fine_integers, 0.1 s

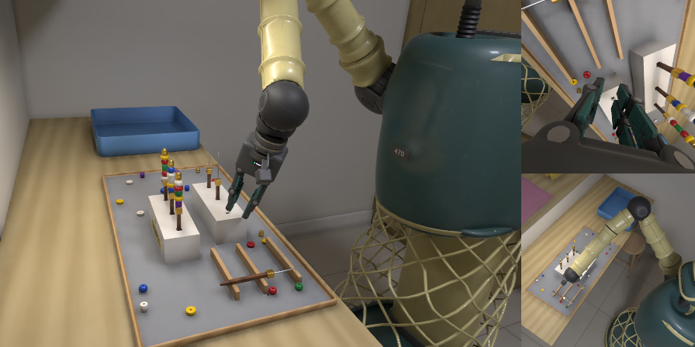R 651 4 119, 13 -34 -93, 71 -63 33, 24. Camera 1023 678 499, -48 -79 -38, -87 50 6
65131,414,11943,25431,10956,-270,2407

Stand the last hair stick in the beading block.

65116,3309,11323,27150,8299,2818,2407
